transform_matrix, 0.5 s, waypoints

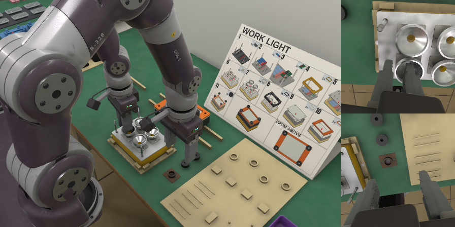R 363 -161 931, 1 1 -100, 1 -100 -1, 60. L 338 53 877, 0 0 -100, -13 -99 0, 18. Base. Camera -6 -555 1543, 48 56 -67, 76 -65 0
right matrix: 1.000 0.009 0.008 0.363 0.009 -1.000 0.006 -0.161 0.008 -0.006 -1.000 0.931; gripper: 0.060
left matrix: 0.991 -0.133 0.005 0.338 -0.133 -0.991 -0.001 0.053 0.005 0.001 -1.000 0.877; gripper: 0.018
base: 0.000 0.000 0.000

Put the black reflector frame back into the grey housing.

right matrix: 1.000 0.009 0.008 0.365 0.009 -1.000 0.007 -0.160 0.008 -0.007 -1.000 0.952
left matrix: 0.991 -0.133 0.006 0.339 -0.133 -0.991 -0.002 0.052 0.006 0.001 -1.000 0.899
